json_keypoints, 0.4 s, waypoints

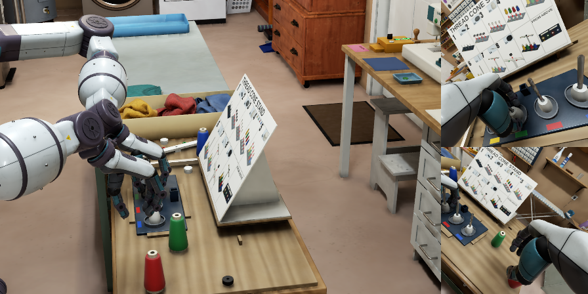R 566 -329 185, 0 0 -100, 98 21 0, 35, tips 21 30 153, 34 85 155, 9 86 155. L 612 37 57, 1 -1 -100, -98 -21 -1, 31, tips 21 -31 153, 34 -82 155, 9 -83 154. Base. Camera 563 -1747 971, 13 90 -41, 99 -15 -2
{"right": {"points": [566.4, -329.1, 305.2, 539.6, -334.7, 185.2, 593.1, -323.0, 185.2], "thumb": [21.4, 30.3, 152.8], "index": [33.8, 85.2, 154.7], "middle": [9.4, 85.7, 154.7]}, "left": {"points": [610.8, 37.1, 176.6, 587.3, 31.0, 56.3, 637.3, 42.0, 56.9], "thumb": [20.7, -31.1, 153.0], "index": [34.0, -82.0, 155.0], "middle": [9.2, -83.4, 154.5]}, "base": [0.0, 0.0, 0.000]}

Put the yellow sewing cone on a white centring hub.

{"right": {"points": [566.3, -329.1, 305.1, 539.5, -334.7, 185.1, 592.9, -323.0, 185.1], "thumb": [21.5, 30.4, 152.9], "index": [33.8, 85.1, 154.7]}, "left": {"points": [611.3, 37.6, 183.6, 586.3, 31.2, 63.3, 639.2, 42.8, 63.9], "thumb": [21.3, -30.9, 153.0], "index": [33.5, -85.3, 155.0], "middle": [9.2, -85.5, 154.5]}, "base": [0.0, -0.1, 0.000]}
